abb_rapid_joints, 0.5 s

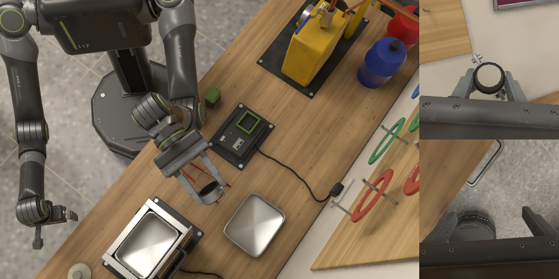R joints 48 11 68 13 -115 8, 641 -235 9, 0 0 -100, 0 -100 0, 110. L joints 79 10 88 -30 -93 7, 716 250 524, 86 49 -14, 45 -87 -20, 49. Torso joints 705. Camera 897 224 1418, -31 4 -95, 14 99 0
T_ROB_R: MoveAbsJ [48.2,11.2,68.1,13.4,-114.9,8.2], vmax, fine, tool0;
T_ROB_R: g_MoveTo 110.0;
T_ROB_L: MoveAbsJ [79.0,10.4,87.9,-29.8,-92.8,7.2], vmax, fine, tool0;
T_ROB_L: g_MoveTo 48.8;
Set_torso [705.4];

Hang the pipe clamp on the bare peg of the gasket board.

T_ROB_L: MoveAbsJ [78.8,19.5,87.1,-35.4,-78.9,15.0], vmax, fine, tool0;
T_ROB_L: g_MoveTo 43.7;
